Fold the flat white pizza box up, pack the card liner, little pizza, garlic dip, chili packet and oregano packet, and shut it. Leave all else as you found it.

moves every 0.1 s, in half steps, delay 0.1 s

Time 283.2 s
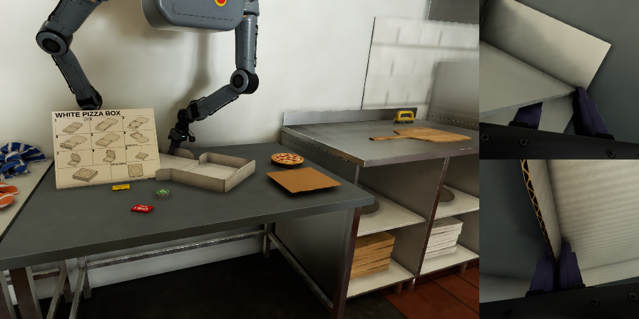C518 R414611609460591512457493410009e504517563 L337608544493594466440523577040e337481528

hold
hold
hold
hold
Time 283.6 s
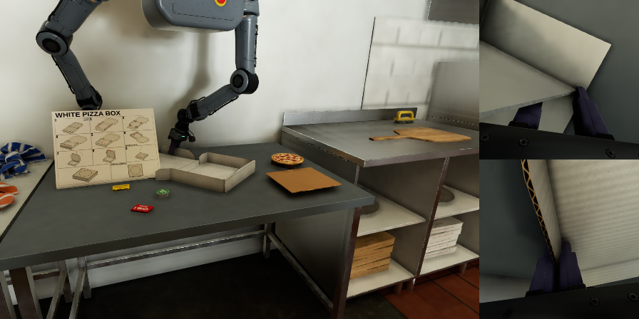C518 R414611610460591512457493410009e504517563 L337608544493594466440523577040e337481528

hold
hold
hold
hold
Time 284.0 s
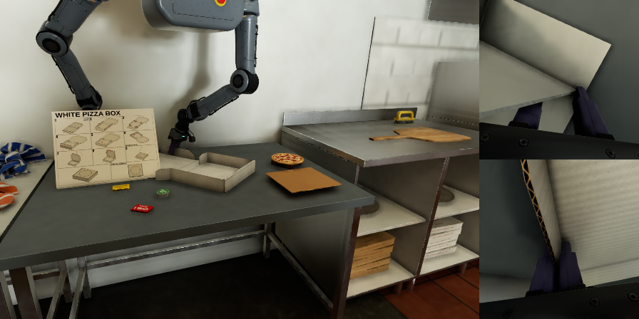C518 R414611610460591512457493410009e504517563 L337608544493594466440523577040e337481528

hold
hold
hold
hold
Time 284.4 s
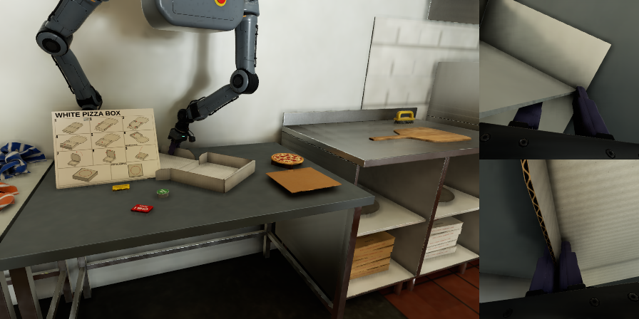C518 R414611610460591512457493410009e504517563 L337608544493594466440523577040e337481528

hold
hold
hold
hold
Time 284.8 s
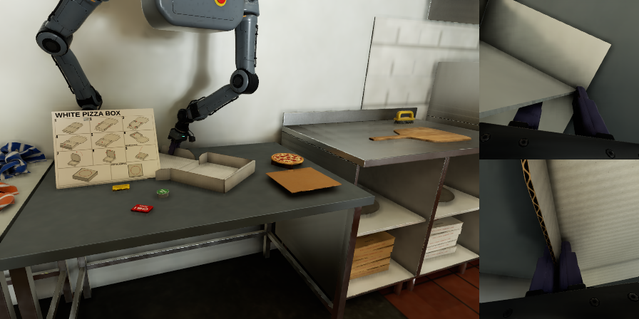C518 R414611610460591512457493410009e504517563 L337608544493594466440523577040e337481528

hold
hold
hold
hold
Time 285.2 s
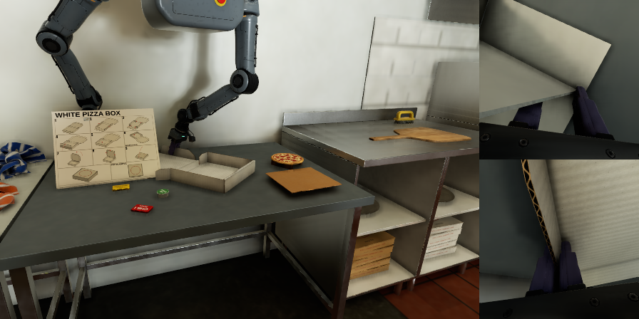C518 R414611610460591512457493410009e504517563 L337608544493594466440523577040e337481528

hold
hold
hold
hold
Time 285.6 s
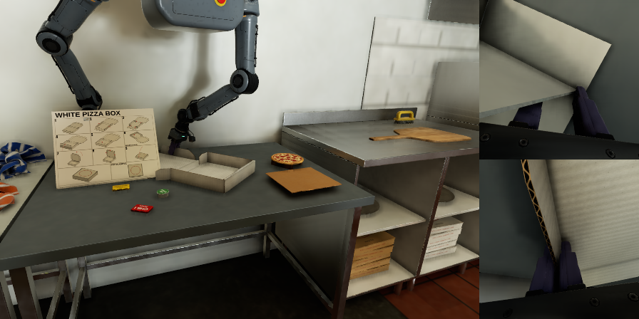C518 R414611610460591512457493410009e504517563 L337608544493594466440523577040e337481528

hold
hold
R546512539 L455502450
R547512538
